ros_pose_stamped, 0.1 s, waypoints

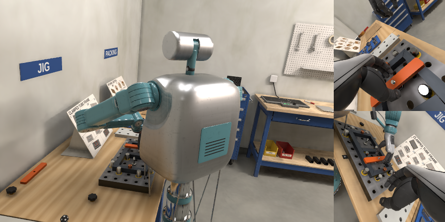R 382 -220 169, 0 0 -100, 34 94 0, 27, tips 15 26 124, 24 68 125, 6 68 125. L 366 5 82, -1 0 -100, -73 69 1, 44, tips 15 -17 124, 23 -77 125, 6 -76 125. Base. Camera -749 749 733, 74 -60 -30, -61 -79 10
right_pose: {position: {x: 0.3815, y: -0.2197, z: 0.1688}, orientation: {x: -0.173, y: -0.985, z: -0.001, w: 0.001}}
right_gripper: {position: 0.0273}
right_thumb: {thumb_x: 0.0149, thumb_y: 0.0256, thumb_z: 0.1241}
right_index: {index_x: 0.0238, index_y: 0.0676, index_z: 0.1248}
right_middle: {middle_x: 0.0060, middle_y: 0.0682, middle_z: 0.1251}
left_pose: {position: {x: 0.3657, y: 0.0055, z: 0.0824}, orientation: {x: 0.395, y: -0.918, z: -0.002, w: 0.006}}
left_gripper: {position: 0.0445}
left_thumb: {thumb_x: 0.0149, thumb_y: -0.0171, thumb_z: 0.1242}
left_index: {index_x: 0.0234, index_y: -0.0767, index_z: 0.1253}
left_middle: {middle_x: 0.0065, middle_y: -0.0765, middle_z: 0.1252}
base: {forward: 0.0000, left: 0.0000, turn_left: 0.000}

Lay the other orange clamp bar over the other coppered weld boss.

right_pose: {position: {x: 0.3814, y: -0.2197, z: 0.1684}, orientation: {x: -0.170, y: -0.985, z: -0.001, w: 0.002}}
right_gripper: {position: 0.0263}
right_thumb: {thumb_x: 0.0151, thumb_y: 0.0263, thumb_z: 0.1242}
right_index: {index_x: 0.0237, index_y: 0.0676, index_z: 0.1248}
right_middle: {middle_x: 0.0060, middle_y: 0.0677, middle_z: 0.1251}
left_pose: {position: {x: 0.3672, y: 0.0164, z: 0.1084}, orientation: {x: 0.395, y: -0.919, z: -0.002, w: 0.006}}
left_gripper: {position: 0.0447}
left_thumb: {thumb_x: 0.0147, thumb_y: -0.0173, thumb_z: 0.1243}
left_index: {index_x: 0.0244, index_y: -0.0759, index_z: 0.1262}
left_middle: {middle_x: 0.0065, middle_y: -0.0768, middle_z: 0.1255}
base: {forward: 0.0000, left: 0.0003, turn_left: -0.001}
